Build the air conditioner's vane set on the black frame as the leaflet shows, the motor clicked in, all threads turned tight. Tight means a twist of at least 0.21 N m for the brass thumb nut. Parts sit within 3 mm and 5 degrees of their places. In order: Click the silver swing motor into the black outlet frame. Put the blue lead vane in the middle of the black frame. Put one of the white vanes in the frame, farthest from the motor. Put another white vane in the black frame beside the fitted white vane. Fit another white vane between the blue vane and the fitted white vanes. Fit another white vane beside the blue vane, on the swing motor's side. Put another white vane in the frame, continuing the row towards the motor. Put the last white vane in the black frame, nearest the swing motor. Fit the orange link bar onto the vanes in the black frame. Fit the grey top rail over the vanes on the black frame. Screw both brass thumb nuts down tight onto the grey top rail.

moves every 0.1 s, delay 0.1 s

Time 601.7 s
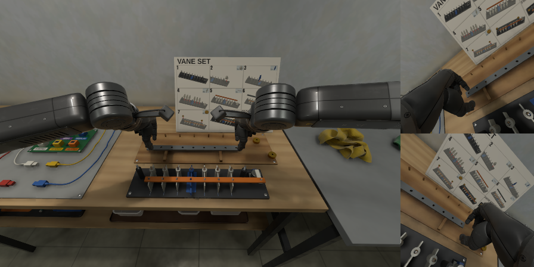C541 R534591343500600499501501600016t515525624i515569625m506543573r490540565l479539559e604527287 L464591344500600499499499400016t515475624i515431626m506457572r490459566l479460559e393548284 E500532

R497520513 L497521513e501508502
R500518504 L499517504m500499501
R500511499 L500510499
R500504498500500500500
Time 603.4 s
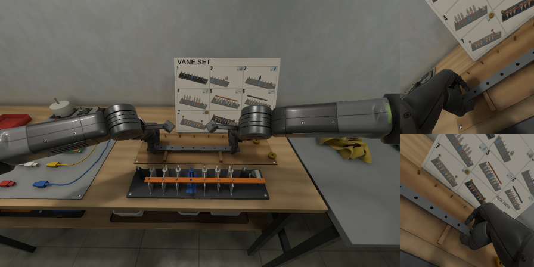C541 R533607349500600500501500600014t515527624i515568625m506543574r490540566l479539559e602534291 L463607349500600500499500400013t515474624i515434625m506456574r490460566l479461560e393555285 E500532

Rt500503500i500495500 Lt500496500i500504500
Rt500504500i500495500 Lt500499500i500502499
Rt500502499i500497499 Lt500495499i501507498m500500498r500500498l500499499
R500498499t501506498i501493497m500500499r500500498l500500499 L501497499t501490497i502510497m500500497r500500497l501500497
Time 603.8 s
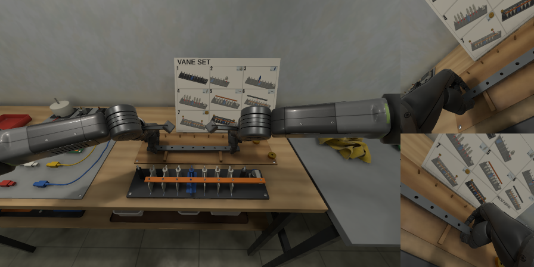C541 R533607349500600500501500600009t515529625i515563626m506543574r490540566l479539559e602534291 L463607349500600500499500400010t515471625i515437625m506456574r490460566l479461560e393555285 E500532

R500490499t501510497i502490496m500500497r500500497l500500497 L501490499t501489497i502511497
R500480499t501511497l501500497 L500480499t501488497i502511497m500500497r500500497l501499497
R500468498m500500497r500500497 L500468499m500500497r500500497l501499497
R500462495m500500497r500500497l501501498 L501462495m500500497e499482498
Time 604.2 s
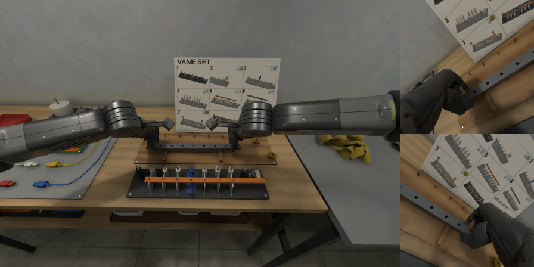C541 R533601348500600500501500600008t515530624i516562625m506543571r490540563l479539557e602530289 L463602349500600500499500400008t515470624i516438625m506456571r490460562l479460556e393552284 E500532

R500467481m500500497l500500498 L500466481500499500500m500500497r500500497l500500498
R500477465m500500497r500500497l500500498 L500476466
R500488455m500500497r500500497l500500498 L500488455m500500497r500499497l500500498
R500496452e509491488 L500496452
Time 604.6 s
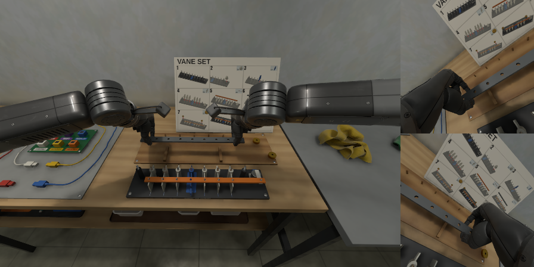C541 R533589339500600501501499600008t515530624i516562625m506543568r490540560l479539554e606525284 L462589340500600500500500400008t515470624i516438625m507456567r490460559l479460554e389547280 E500532

R500501455m500500497r500501498l500501498e507492490 L500500455m500500497l500499498
R500503463e504496494 L499502462m500500497r499499498
R500507475e502500498 L500506474
R500509487m500501498r499501499l500501499 L500509487
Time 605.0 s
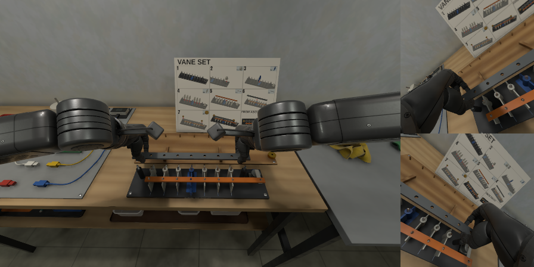C541 R533590322500600501501499600008t515530624i516562625m506544565r491541558l479540552e609523281 L462590322500600501500501400008t515470624i516438625m507456564r490459557l479459552e385547276 E500532

R500506494 L500507494
Lm500499499r500498499l500499499
Rr500501499l500501499
R501499499
